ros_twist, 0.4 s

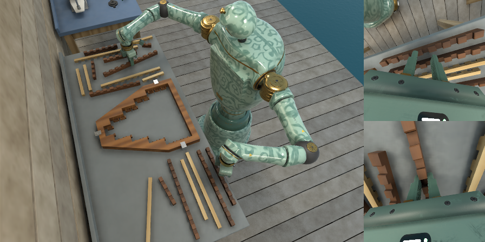R 494 -465 17, 0 0 -100, -3 100 0, 15. L 446 391 74, 0 0 -100, 67 74 0, 30. Base. Camera 796 593 1080, -28 -43 -86, -85 53 1

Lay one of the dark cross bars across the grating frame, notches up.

right_twist: {linear: {x: 0.001, y: 0.007, z: 0.066}, angular: {x: 0.00, y: 0.00, z: 0.02}}
right_gripper: {position: 0.000}
left_twist: {linear: {x: 0.002, y: 0.000, z: 0.000}, angular: {x: 0.00, y: 0.00, z: -0.12}}
left_gripper: {position: 0.030}
cmd_vel: {linear: {x: 0.000, y: 0.000}, angular: {z: 0.000}}
